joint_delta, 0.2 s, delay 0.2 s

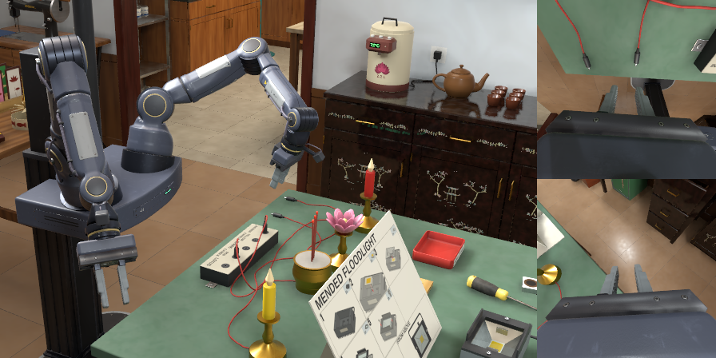R joints 22 22 -26 103 91 -4 86, 448 -597 957, 47 -48 -74, -72 -70 0, 28. L joints 27 55 45 87 128 -86 29, 460 219 888, -34 7 -94, -14 -99 -2, 32. Torso joints 520. Base. Camera 1154 -1553 1722, -35 85 -40, 92 39 2

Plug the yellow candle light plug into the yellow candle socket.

R565493574485649473335500 L433616460329540372477500 B500500500
